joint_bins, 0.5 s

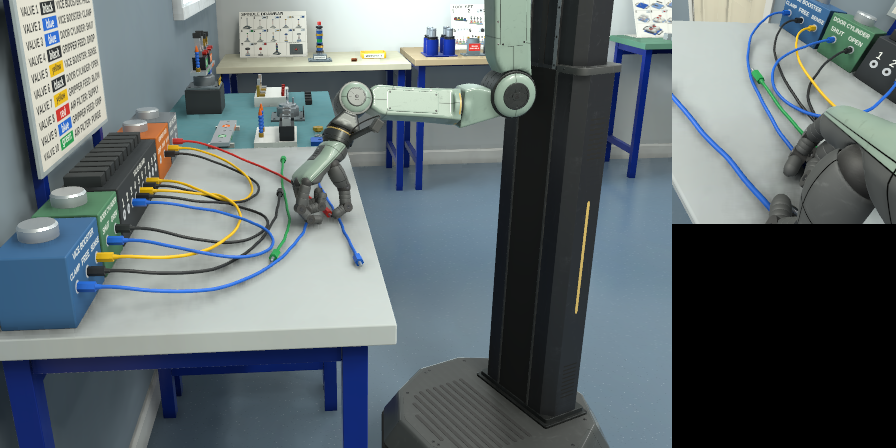R joints 17 -12 108 24 -69 -17, 467 0 851, -8 26 -96, 100 5 -7, 12, tips 22 35 129, 23 79 131, 8 53 89, -13 49 79. Torso joints 768. Base. Camera 1066 1243 1357, -42 -84 -35, -89 45 -1

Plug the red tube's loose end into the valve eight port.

150 127 128 137 119 107 26 128 128 128 128 128 128 128 128 128 128 128 128 128 128 128 128
